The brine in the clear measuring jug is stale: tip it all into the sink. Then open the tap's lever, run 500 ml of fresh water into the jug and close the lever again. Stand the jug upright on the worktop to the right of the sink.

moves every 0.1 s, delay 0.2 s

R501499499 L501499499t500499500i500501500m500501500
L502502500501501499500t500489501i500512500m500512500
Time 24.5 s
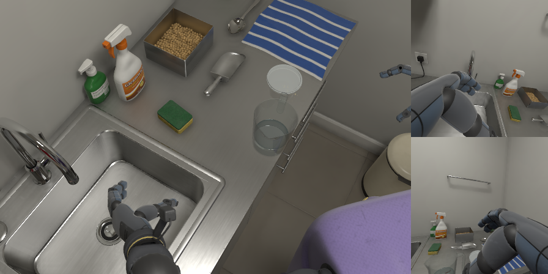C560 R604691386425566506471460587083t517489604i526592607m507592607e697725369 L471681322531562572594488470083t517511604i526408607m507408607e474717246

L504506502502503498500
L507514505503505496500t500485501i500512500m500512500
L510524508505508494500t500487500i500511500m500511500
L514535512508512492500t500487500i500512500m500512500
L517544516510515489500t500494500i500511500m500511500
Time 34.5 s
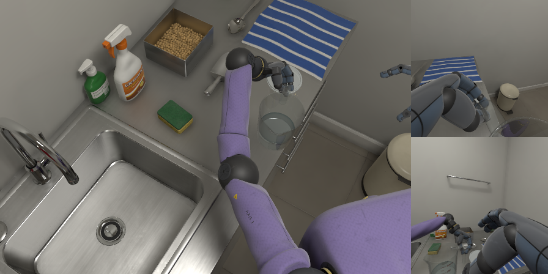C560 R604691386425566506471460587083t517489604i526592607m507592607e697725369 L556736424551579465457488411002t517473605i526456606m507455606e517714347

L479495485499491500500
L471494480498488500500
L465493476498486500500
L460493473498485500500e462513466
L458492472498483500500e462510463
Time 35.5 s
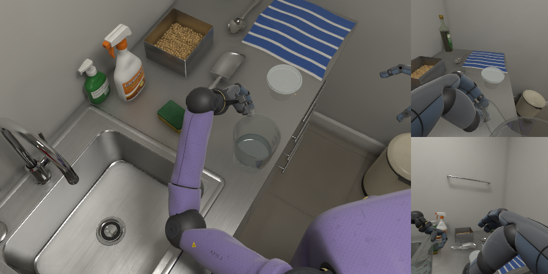C560 R604691386425566506471460587083t517489604i526592607m507592607e697725369 L525732404561579490499487401002t517473605i526456606m507455606e486727318

L457493471498483499500e478493458
L457492471498483500500e480489458
L458492471498483500500
L458493471497482499500
L458493471498482499500
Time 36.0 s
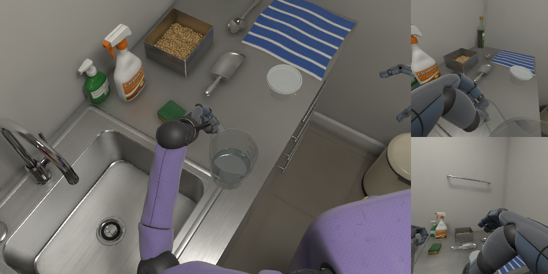C560 R604691386425566506471460587083t517489604i526592607m507592607e697725369 L502729389561578510532487406002t517473605i526455606m507455606e473724294

L463493473498484499500
L468494476498486499500
L471494478498487500500e497488472
L472494478499488500500e504511479
L472495476499487500500e508525484
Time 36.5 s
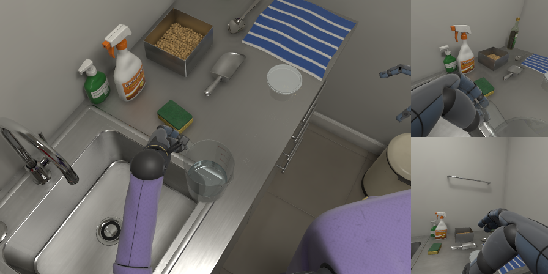C560 R604691386425566506471460587083t517489604i526592607m507592607e697725369 L481727375556578527559485420002t517473605i526455606m507455606e467712272

L470494473499486501500e509524484
L468494470499484502500e510521483
L467493467499482503500e511520482
L468494466499482504500e510516483
R502499499 L470495466499482505500e510515484
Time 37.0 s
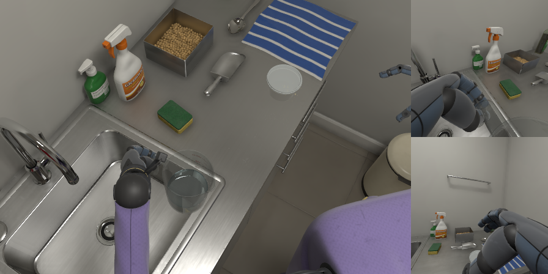C560 R604691386426566506471460587083t517489604i526592607m507592607e697725369 L465726363545580540577488438002t517473605i526455606m507455606e471722262

L470495466499482506500e510513485
L470495466499482505500e510512486
L471495467499482505500e509510488
L471496467500482505500e509509489
L471496467500482505500e508507489
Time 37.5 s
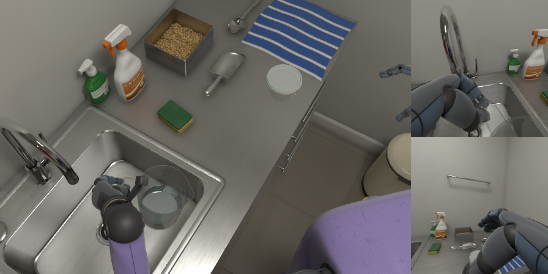C560 R604691386426566506471460587083t517489604i526592607m507592607e697725369 L447725345521583552595497468002t517473605i526455606m507455606e478731253

L471496467500482505500e507506492
L471495467500482505500e506505493
L471496467500482505500e506504493
L471496467500482505500e504502494
L472496468500483505500e503502496
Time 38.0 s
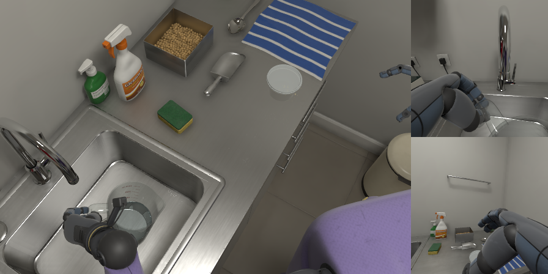C560 R604691386426566506471460587083t517489604i526592607m507592607e697725369 L430724327493583555600508501002t517473605i526456606m507455606e483736248

L474496471500484504500m500512494e502501497
L478496475500486503500e501500498
L482496479500488503500e500500499
L488496485501491502500e499500500
L493496491501495501500e499499500
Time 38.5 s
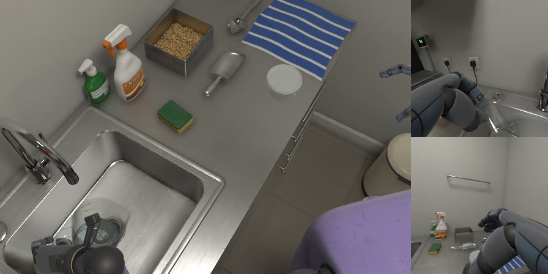C560 R604691386426566506471460587083t517489604i526592607m507592607e697725369 L414724311469582548594518530002t517473605i526456606m507455606e485737245

L497496495e499499501
L500496497501499499500e499499501
Le499500501
L502497499
L502497499502500498500
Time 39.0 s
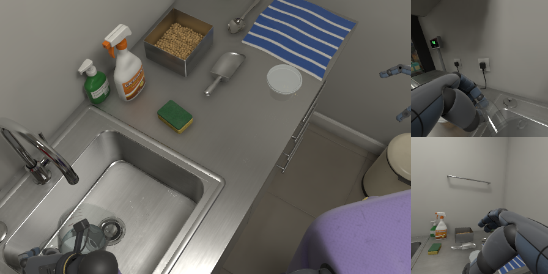C560 R604691386426566506471460587083t517489604i526592607m507592607e697725369 L410723306462581546590520539002t517473605i526456606m507455606e485737245

hold
L502497499501500499500
L501498501500500501500
L501499502499501502500
L501501504497501505500
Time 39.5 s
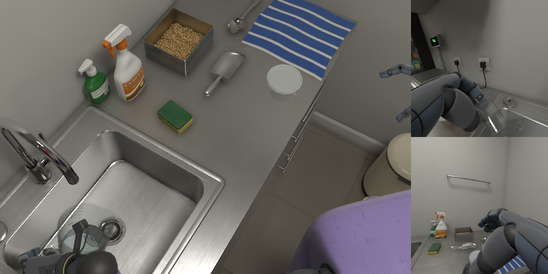C560 R604691386426566506471460587083t517489604i526592607m507592607e697725369 L410723306463580546590519539002t517473605i526456606m507455606e485737245

L501502506496502508500
L501504509494502511500
L500505511493502513500e502500496
L500507512493502514500e502500496
L500507512492503515500
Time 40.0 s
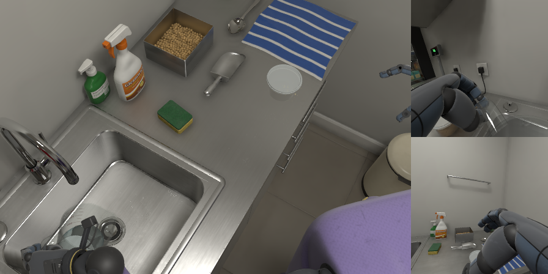C560 R604691386426566506471460587083t517489604i526592607m507592607e697725369 L409726310453578541587534535002t517473605i526456606m507456606e487738244

L500507512492503515500
L501506511492503514500
L503503511493502514500
L506500510493502513500e500501501
L509496508494502512500e499499500
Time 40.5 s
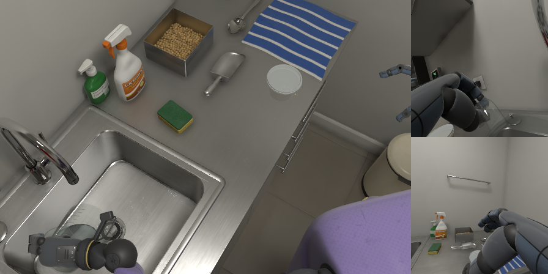C560 R604691386426566506471460587083t517489604i526592607m507592607e697725369 L407731316435569532576561524002t517473605i526456606m507456606e488740243

L511493507494501511500
L513490506495500510500
L514489506495500509500
L514488506496500509500t504460476i500523484m500511495
L514488506496500510500
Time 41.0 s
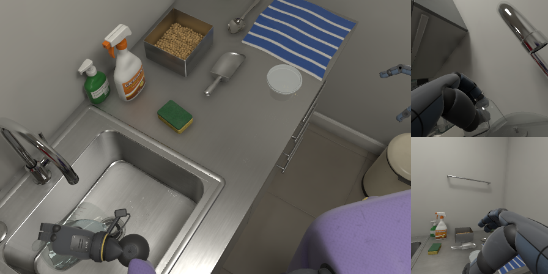C560 R604691386426566506471460587083t517489604i526592607m507592607e697725369 L411730321421556525560579513002t517473605i526456606m507456606e489741244

L514488505495500510500
L515488505495500510500
L515489505495500509500e497496500
L514489505495500509500e496496500
L514489505495501510500e497497501
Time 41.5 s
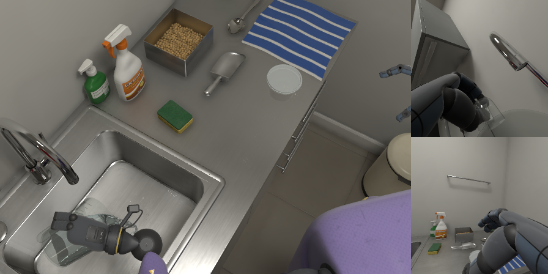C560 R604691386426566506471460587083t517489604i526592607m507592607e697725369 L417724324412543521545589506002t517473605i526455606m507455606e489741245

L514490506495501510500e497498502
L515490506496500511500e497498502
L515492506495500512500e497498503
L516494506495500513500e498498502
L516497506495500514500i500525482e498499502
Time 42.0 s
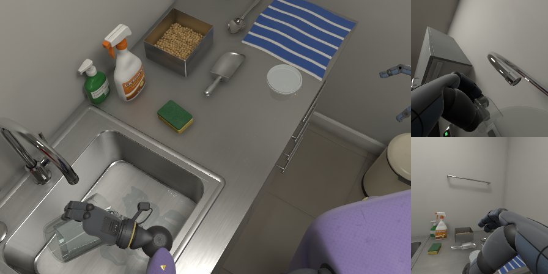C560 R604691386426566506471460587083t517489604i526592607m507592607e697725369 L424720328406528518528596497002t518472605i526455606m507455606e488740245

L516498506495501515500e497498502
L517499507494501516500
L517500507494501516500
L517500507495501516500
L517500506495501517500
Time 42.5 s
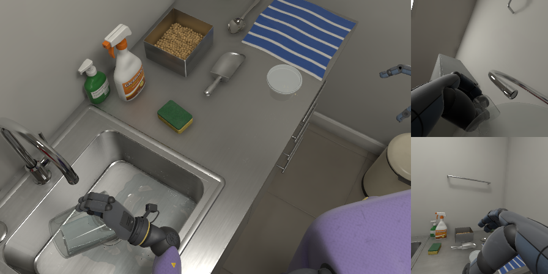C560 R604691386426566506471460587083t517489604i526592607m507592607e697725369 L432718332401504517502599486001t518472605i526455607m507455607e487739245

L517500506495500517500t503462478i500526481m500513493
L516500506495500516500
L515500506495501515500
L512500505495501513500e493494504
L510500504496500510500e494494504
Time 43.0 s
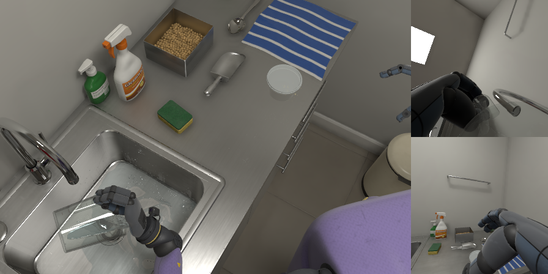C560 R604691386426566506471460587083t517489604i526592607m507592607e697725369 L441718336405476518473593477001t517471605i526455607m507455607e485738247

L507499502497500507500
L505498501499500505500
hold
hold
hold
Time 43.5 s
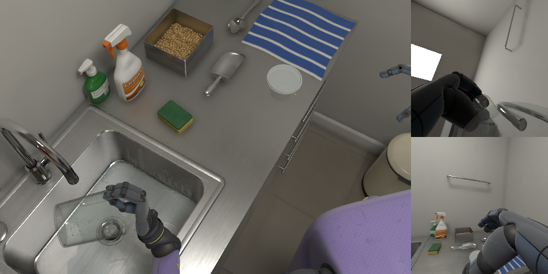C560 R604691386425566506471460587083t517489604i526592607m507592607e697725369 L445719339410462521457586471001t517471605i526455607m507455607e483736249

hold
hold
L502498500
hold
hold
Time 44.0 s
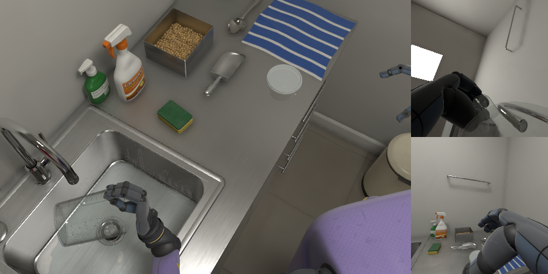C560 R604691386426566506471460587083t517489604i526592607m507592607e697725369 L445718339410462520457586471001t517471605i526455607m507455607e483736249

L501497499
hold
hold
hold
hold
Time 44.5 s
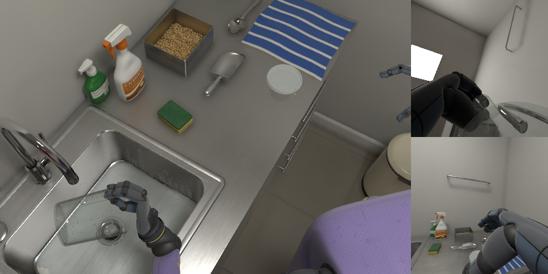C560 R604691386426566506471460587083t517489604i526592607m507592607e697725369 L445718339410462521457586471001t517471605i526455607m507455607e483736249

L500500498500501498500
L499503496502501494500
L497506494504502488500
L495509492506503483500
L494512490507504479500
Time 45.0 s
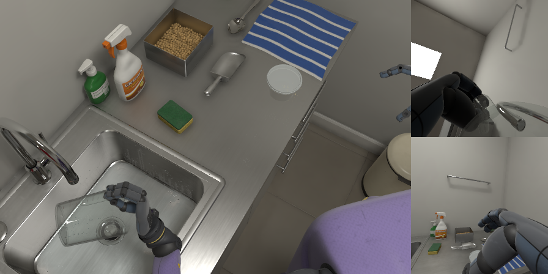C560 R604691386426566506471460587083t517489604i526592607m507592607e697725369 L445719339409465521461588473001t517471605i526455607m507455607e484737248

L493514489508504476500
L492515488509505475500
L492515488509505475500e509504490
L491515489508504476500e507502490
L489516491508504475500e507502492
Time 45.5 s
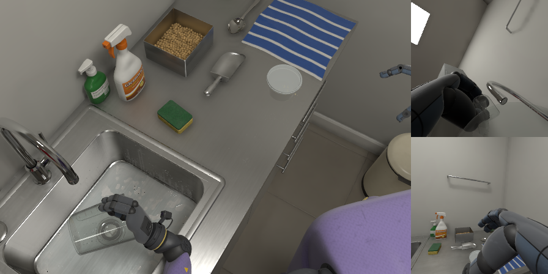C560 R604691386425566506471460587083t517489604i526592607m507592607e697725369 L441728334403500526497599488001t517471605i526455607m507455607e489741244

L484519496508503475500e505504498
L479523501508501475500e502505505
L472527507508500474500t503463479i500526480e497505513
L467529511507499474500e493504519
L465531513507499474500e489502523
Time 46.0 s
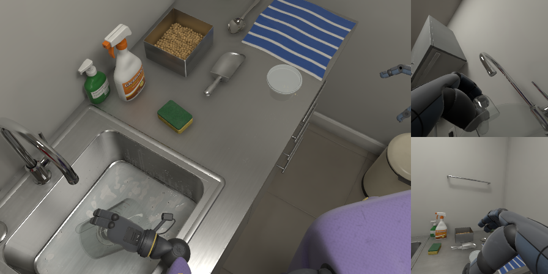C560 R604691386425566506471460587083t517489604i526592607m507592607e697725369 L433740331414538535542591503001t517471605i526455607m507455607e493743241

L465532514507499474500e487499524
L464532514507499474500
L464532513507499474500
L467532510506498474500
L471531506506497476500
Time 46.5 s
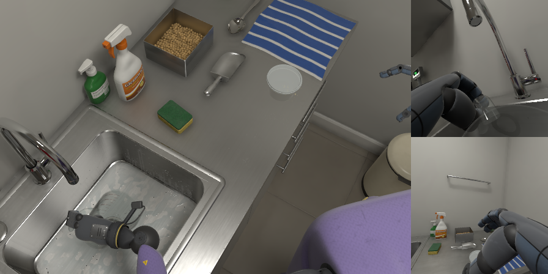C560 R604691386426566506471460587083t517489604i526592607m507592607e697725369 L414759339440568542579560515001t517472605i526455607m507455607e487743253

L479529499506495479500
L486527492506493483500e495497514
L493524488504493488500
L497520488503494492500
L501516492502496495500
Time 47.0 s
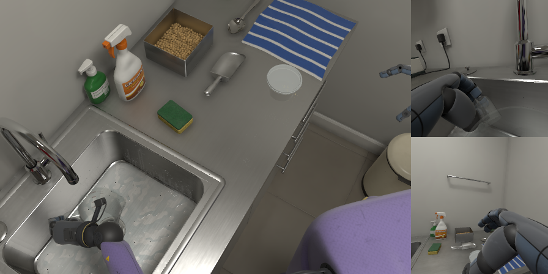C560 R604691386426566506471460587083t517489604i526592607m507592607e697725369 L401777341468582548594522526002t517472605i526455607m507455607e482741264

L501512496501498497500
L501509498
L502507499
L502505499
L501503499
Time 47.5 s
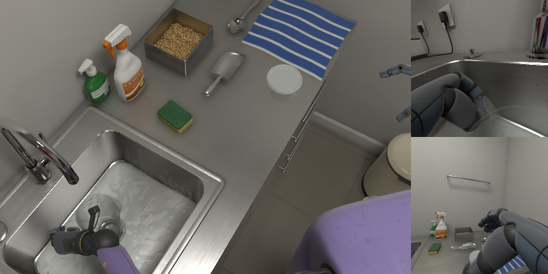C560 R604691386426566506471460587083t517489604i526592607m507592607e697725369 L400786338472583549594513533001t517472605i526455607m507455607e483743266

hold
hold
hold
L501499499t500479492i500515491m500507497
Lt500501500i500501500m500501500
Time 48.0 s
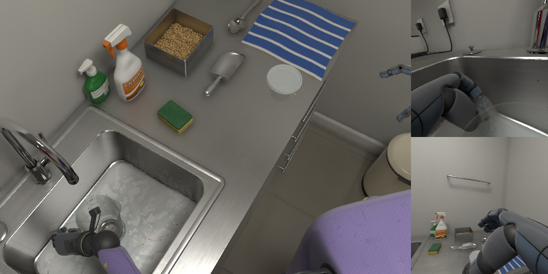C560 R604691386426566506471460587083t517489604i526592607m507592607e697725369 L400788338472583549594512533001t517472605i526455607m507455607e484744267

Lt500502500i500498500m500498500
Lt500504500i500496500m500496500
Lt500508499i500487499m500486499
L501497499t500517499i500479499m500480499
Lt500518500i500483500
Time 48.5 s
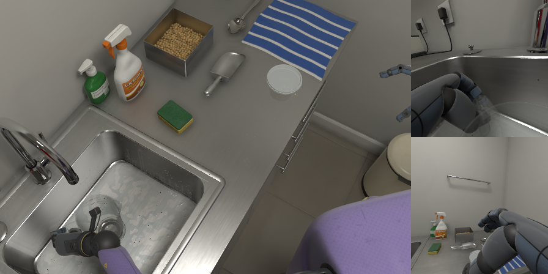C560 R604691386426566506471460587083t517489604i526592607m507592607e697725369 L400788338472583549594512533007t517475605i526453607m507453607e484744267

Lt500514500m500491500
Lt499503500i500497500
Lt500497500
hold
Lt500495501
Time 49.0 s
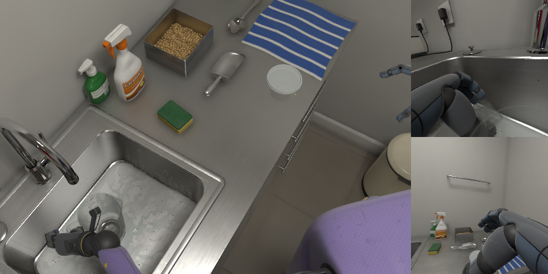C560 R604691386426566506471460587083t517489604i526592607m507592607e697725369 L400788338472583549594512533044t517493605i526433607m507433607e484744267

hold
Lt500497500
L502497498t500498500
L502494497
L503489495
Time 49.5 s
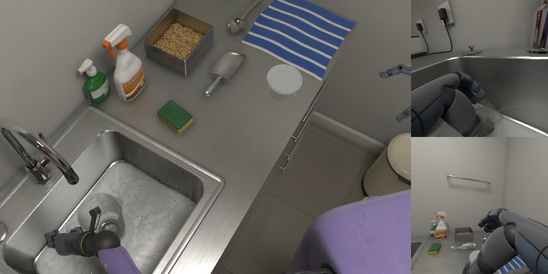C560 R604691386426566506471460587083t517489604i526592607m507592607e697725369 L400788338472583549594512533038t517487606i526433607m507433607e484744267

L505483493
L505478491500500501500
L505473490499500502500e495490483
L501467493498500504500
L495461499497501507500
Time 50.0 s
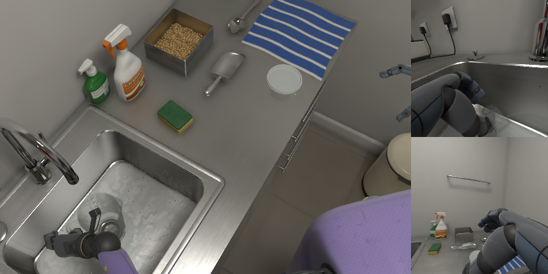C560 R604691386426566506471460587083t517489604i526592607m507592607e697725369 L401782335471583549594513533037t517486606i526433607m507433607e484743262

L490457507496501511500
L487454514494501515500e487485512
L490456522493502517500
L497461530492503518500
L506470539491503518500
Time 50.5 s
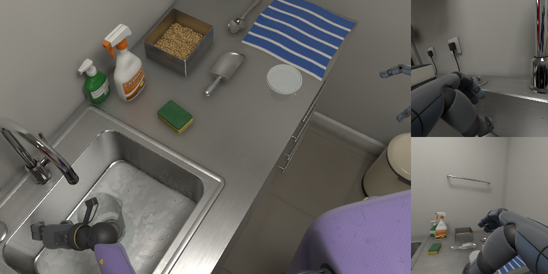C560 R604691386426566506471460587083t517489604i526592607m507592607e697725369 L398762336459580543590530530037t517486606i526433607m507433607e479736260

L513475546490503518500
L517478550490504517500
L516477549489505515500
L513475546488505512500
L509472542487504509500e501490540
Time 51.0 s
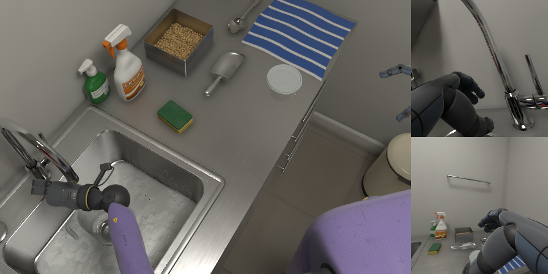C560 R604691386426566506471460587083t517489604i526592607m507592607e697725369 L399746357436570532577562517037t517486606i526433607m507433607e477735277

L507471537488503506500
L505472531489503504500
L503477524491503503500
L502484515494502502500
L502491507496501501500
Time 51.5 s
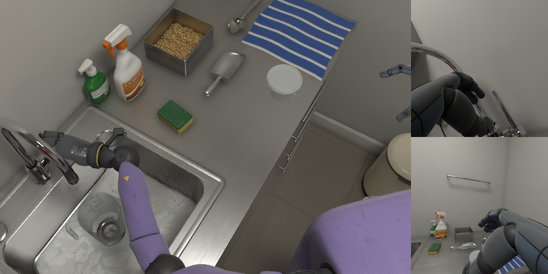C560 R604691386426566506471460587083t517489604i526592607m507592607e697725369 L403733379428566521567574496037t517486606i526433607m507433607e477731297

L501496502
L501498500
hold
hold
L498501499t500497500i500503500m500501500
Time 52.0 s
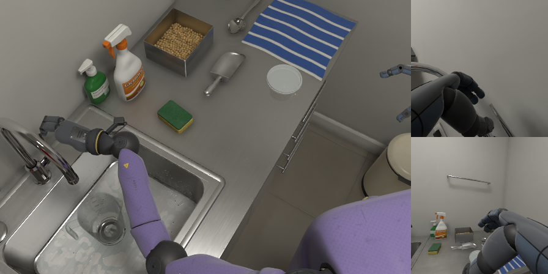C560 R604691386425566506471460587083t517489604i526592607m507592607e697725369 L403729384427566518566575489037t517486606i526433607m507433607e478729302

L494505500t501488498i500508498m500504499
L490509502t500494499i500504499m500502499
L486511503t501486497i500510497m500506499
L485512503t499505501i500498501m500498501
L486512503
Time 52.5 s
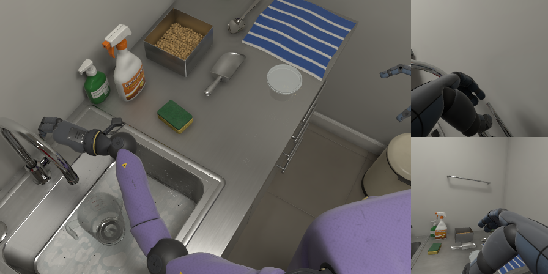C560 R604691386426566506471460587083t517489604i526592607m507592607e697725369 L400731385427566518566575490026t517479605i526437606m507437606e479728304

L486511501
L485514500i500492502m500493502
L484516501i500490503m500490503
L483518501i500487504m500488504
Li500484506m500485506
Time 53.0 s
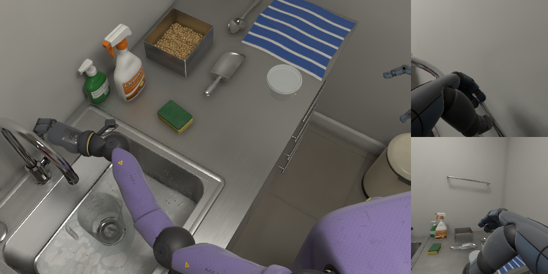C560 R606690385425566506472460587083t517489604i526592607m507592607e697725369 L396734386426565519564576490024t516483606i526444603m507444603e481726310

R494500502 L495505502500500499500t500498500i500484507m500486506
R494500502 Li500482508m500485507
Li500482506m500484506
L492505502i500480506m500481506
Li500478506m500479506
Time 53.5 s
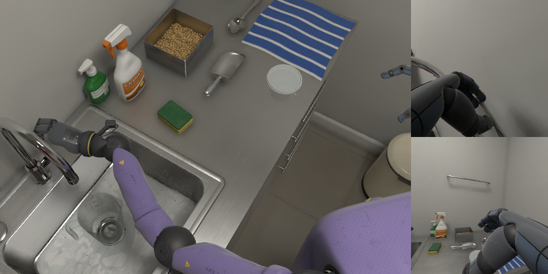C560 R604691385425566506471460587083t517489604i526592607m507592607e696726369 L396734386425563518563577491022t516483606i526445604m507445604e481726310

L491505502i500477505m500478505
L492505502i500476505m500477505
L492504501500501499500i500475504m500476504
L492504501i500475503m500476503
L492503500i500475502m500476502
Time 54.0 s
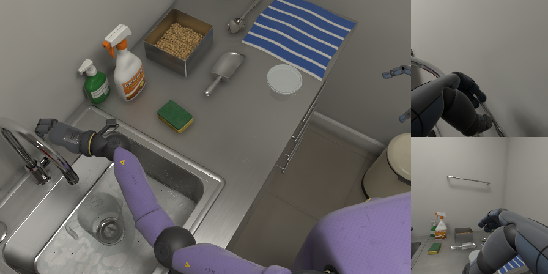C560 R605691385425566506472460587083t517489604i526592607m507592607e696726369 L396734386425564518563577491024t516482606i526443606m507443606e481727310

Li500475502m500476502
L492501500i500476502m500477502
L492501500i500476502m500477502
L493500499i500477501m500478501
Lt500502500i500475500m500476500
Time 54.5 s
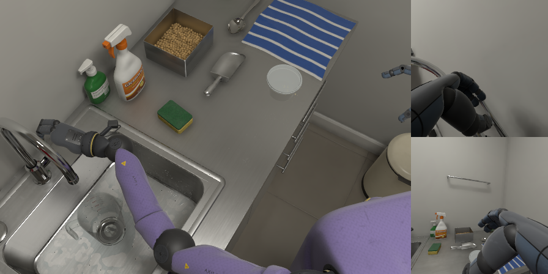C560 R605691386425566506471460587083t517489604i526592607m507592607e696725369 L397735386425564518563577491028t516482606i526438607m507438607e481728309

L492494499i500476500m500477500
L491489499500502498500
L488486499500502496500i500477500m500478500
L484484500501502496500
L479486501501502496500
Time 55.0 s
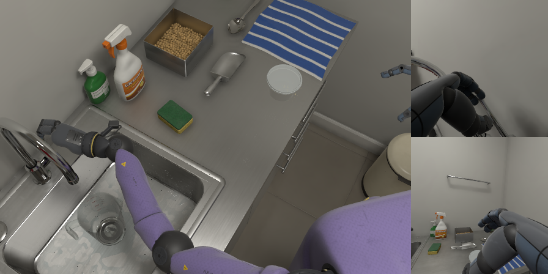C560 R605691386425566506471460587083t517489604i526592607m507592607e697726369 L398735386426565518565576490032t516483606i526436607m507436607e480728308

L476489502501502495500i500472501m500473501
L497501500500500500500t500498500i500469503m500470503
L499503499500500501500i500464504m500465504
Li500468502m500469502
R499498499
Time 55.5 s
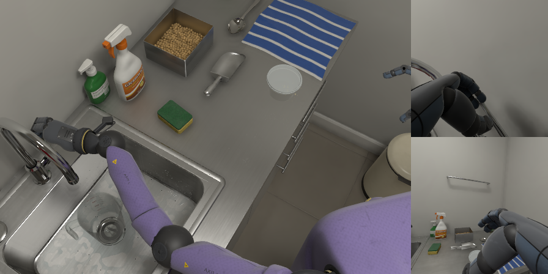C560 R606691386425566506472460587083t517489604i526592607m507592607e697725369 L396734386431570518569571487027t516483606i526441605m507441605e480726309

hold
hold
Lm500473502
L492498500i500472502
Li500473502
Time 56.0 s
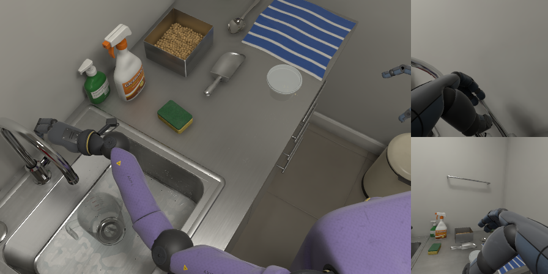C560 R605690386425566506471460587083t517489604i526592607m507592607e697725369 L397735386431570517569571487029t516482606i526437606m507437606e480727309

L492498499
L492498499m500476501
L492497499t500505500i500472499m500472499
L496497498i500472498
L501496496m500473498
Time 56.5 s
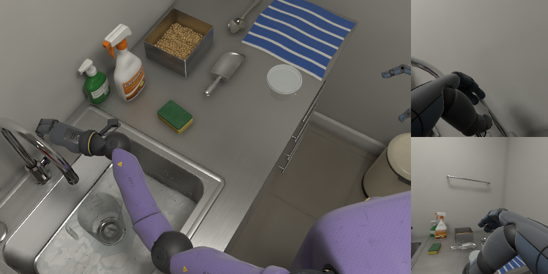C560 R605691386425566506471460587083t517489604i526592607m507592607e697725369 L398735386431570518569571487032t516482606i526434608m507434608e480727308

L501491495
L499486495502501499500i500481497m500481497
L495480496502500499500i500485498m500485498
L490477497502500500500i500487498m500487498
L487489501501501498500i500512500m500512500
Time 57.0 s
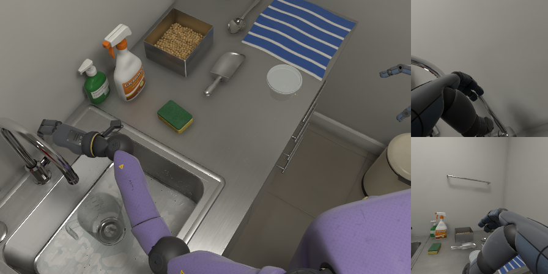C560 R604691386426566506471460587083t517489604i526592607m507592607e697725369 L400736385433572519571569487046t516486606i526424608m507424608e479729305

R501500500 L481495504500501498500i500520501m500520501
L481500505i500519500m500519500
L485504504i500511500m500511500
L492502501501500500500
L498499500
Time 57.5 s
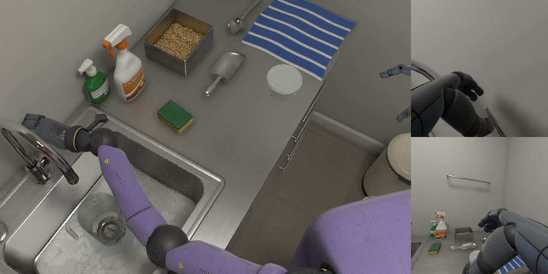C560 R604691386425566506471460587083t517489604i526592607m507592607e697725369 L391730386435573520572568487043t516487606i526428607m507428607e479722311

Li500501500m500501500
Lt501498500
L501499498t501497500
L505501498t502497500
L508504497499500500500t502497500
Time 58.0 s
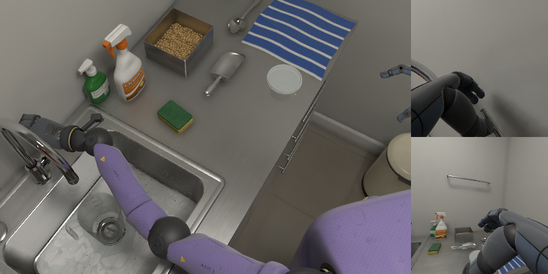C560 R604691386425566506471460587083t517489604i526592607m507592607e697725369 L389731387435573521572568488040t516488606i526433607m507433607e479720313

L508509497
L505512498t500500499
L503514499t499501500
L502514499
L502508499
